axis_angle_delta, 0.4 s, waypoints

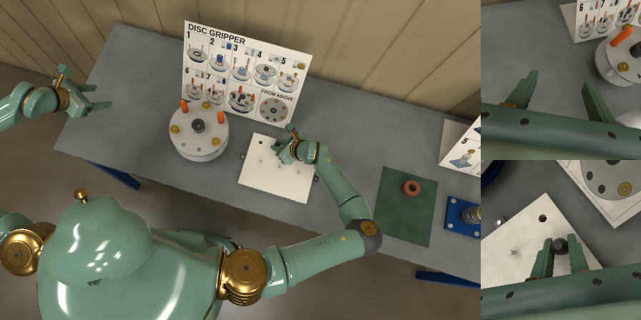R 500 -310 893, 33 50 -80, 83 -56 -1, 21. L 506 251 1109, 50 -41 -76, -63 -78 0, 66. Base. Camera 106 -219 2007, 28 3 -96, 13 -99 1

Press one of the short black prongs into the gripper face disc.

right position: 0.0 0.1 1.4; gripper: 1.2
left position: 0.0 0.0 0.0
base: 0.0 0.0 0.0
